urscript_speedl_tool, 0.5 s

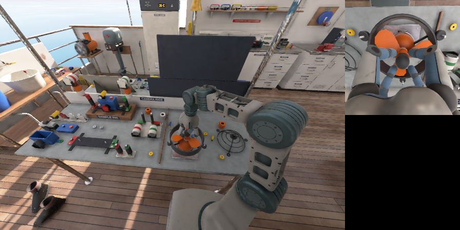R 89 555 412, 0 100 0, -63 0 77, 49, tips 0 -34 157, 34 0 157, 0 35 157, -34 0 157. Base. Head 9 45. Camera 736, 0 71 71, 100 0 0

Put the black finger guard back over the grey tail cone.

speedl(in_tool([0.001, -0.001, -0.045, 0.00, 0.00, 0.00]), a=5)
rq_move(175)
set_thumb([0.000, -0.002, 0.001])
set_index([0.000, 0.000, 0.000])
set_middle([0.000, 0.000, 0.000])
set_ring([0.000, 0.000, 0.000])
set_base([0.000, 0.000, 0.000])
set_head([0.00, 0.00])
